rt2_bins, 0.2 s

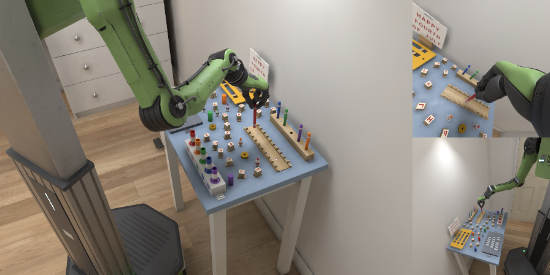R 412 -385 177, 0 -6 -100, 83 -56 4, 0, tips 16 39 125, 24 50 126, 6 58 126, -10 40 61. Base. Camera -436 -815 927, 58 44 -69, 57 -82 -4

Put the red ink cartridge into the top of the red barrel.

0 101 157 134 128 127 157 255 128 128 128 128 128 128 128 127 128 128 128 128 128 128 128
